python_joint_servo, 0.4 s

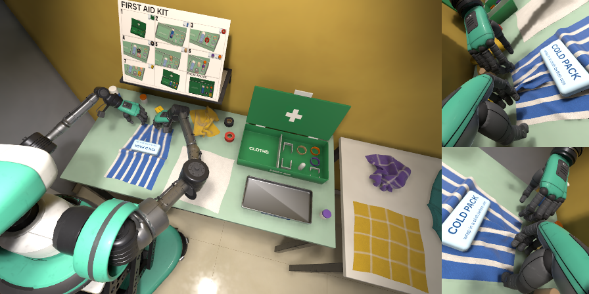R joints 73 29 -74 62 103 -61 -58, 586 -82 58, 0 3 -100, 18 98 3, 47, tips 15 16 124, 21 78 125, 4 77 126, -12 78 122, -28 81 109. L joints 58 17 -41 60 73 -77 -59, 591 65 60, 0 -2 -100, -16 99 -2, 42, tips 15 -19 124, 21 -75 126, 4 -76 125, -13 -76 122, -27 -78 109. Torso joints 270. Base. Camera 26 -458 1019, 48 6 -87, 22 -97 5
right.servo_j([1.272, 0.509, -1.300, 1.088, 1.797, -1.061, -1.021])
right.gripper.move(0.047)
right.move_thumb(0.015, 0.016, 0.124)
right.move_index(0.021, 0.078, 0.125)
right.move_middle(0.004, 0.077, 0.126)
right.move_ring(-0.012, 0.078, 0.122)
right.move_little(-0.028, 0.081, 0.109)
left.servo_j([1.019, 0.292, -0.714, 1.039, 1.279, -1.336, -1.032])
left.gripper.move(0.042)
left.move_thumb(0.015, -0.019, 0.124)
left.move_index(0.021, -0.075, 0.126)
left.move_middle(0.004, -0.076, 0.125)
left.move_ring(-0.013, -0.076, 0.122)
left.move_little(-0.027, -0.078, 0.109)
torso.move(0.270)
base.move(0.000, 0.000, 0.000)

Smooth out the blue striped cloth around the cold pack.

right.servo_j([1.272, 0.520, -1.300, 1.110, 1.793, -1.058, -1.010])
right.move_thumb(0.015, 0.015, 0.124)
right.move_index(0.021, 0.078, 0.126)
right.move_middle(0.004, 0.077, 0.125)
right.move_little(-0.027, 0.081, 0.109)
left.servo_j([1.011, 0.300, -0.713, 1.062, 1.278, -1.338, -1.022])
left.gripper.move(0.041)
left.move_little(-0.028, -0.078, 0.109)
base.move(-0.056, 0.000, -0.004)
